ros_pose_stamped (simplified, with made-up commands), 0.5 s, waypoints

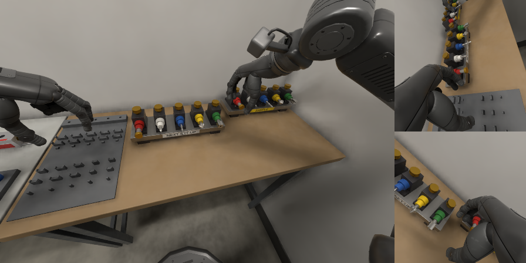R 499 -235 154, 1 0 -100, 99 13 1, 60, tips 15 9 124, 24 84 125, 6 84 125, -10 41 66, -22 39 59. L 459 181 153, 0 0 -100, -42 91 -1, 60, tips 15 -9 125, 24 -84 126, 6 -84 126, -10 -40 66, -21 -39 59. Base. Head -15 31. Camera 217 -23 362, 66 -22 -72, -24 -97 7
right_pose: {position: {x: 0.4994, y: -0.2353, z: 0.1540}, orientation: {x: 0.658, y: 0.753, z: 0.001, w: 0.002}}
right_gripper: {position: 0.0598}
right_thumb: {thumb_x: 0.0146, thumb_y: 0.0095, thumb_z: 0.1244}
right_index: {index_x: 0.0238, index_y: 0.0843, index_z: 0.1253}
right_middle: {middle_x: 0.0062, middle_y: 0.0842, middle_z: 0.1255}
right_ring: {ring_x: -0.0098, ring_y: 0.0405, ring_z: 0.0662}
right_little: {little_x: -0.0216, little_y: 0.0393, little_z: 0.0594}
left_pose: {position: {x: 0.4590, y: 0.1815, z: 0.1527}, orientation: {x: -0.217, y: 0.976, z: -0.003, w: 0.001}}
left_gripper: {position: 0.0598}
left_thumb: {thumb_x: 0.0150, thumb_y: -0.0094, thumb_z: 0.1247}
left_index: {index_x: 0.0240, index_y: -0.0844, index_z: 0.1256}
left_middle: {middle_x: 0.0063, middle_y: -0.0841, middle_z: 0.1256}
left_ring: {ring_x: -0.0098, ring_y: -0.0403, ring_z: 0.0662}
left_little: {little_x: -0.0212, little_y: -0.0388, little_z: 0.0594}
base: {forward: 0.0000, left: 0.0000, turn_left: 0.000}
head: {pan: -0.256, tilt: 0.539}

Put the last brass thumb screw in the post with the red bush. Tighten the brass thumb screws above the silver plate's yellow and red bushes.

right_pose: {position: {x: 0.4701, y: -0.2721, z: 0.1539}, orientation: {x: 0.511, y: 0.859, z: 0.001, w: 0.002}}
right_gripper: {position: 0.0597}
right_thumb: {thumb_x: 0.0150, thumb_y: 0.0105, thumb_z: 0.1245}
right_index: {index_x: 0.0238, index_y: 0.0844, index_z: 0.1252}
right_middle: {middle_x: 0.0061, middle_y: 0.0843, middle_z: 0.1254}
right_little: {little_x: -0.0213, little_y: 0.0391, little_z: 0.0590}
left_pose: {position: {x: 0.4594, y: 0.1814, z: 0.1527}, orientation: {x: -0.216, y: 0.976, z: -0.002, w: 0.000}}
left_gripper: {position: 0.0602}
left_index: {index_x: 0.0239, index_y: -0.0847, index_z: 0.1256}
left_middle: {middle_x: 0.0063, middle_y: -0.0847, middle_z: 0.1258}
left_ring: {ring_x: -0.0099, ring_y: -0.0403, ring_z: 0.0663}
left_little: {little_x: -0.0211, little_y: -0.0389, little_z: 0.0600}
base: {forward: 0.0001, left: 0.0007, turn_left: 0.000}
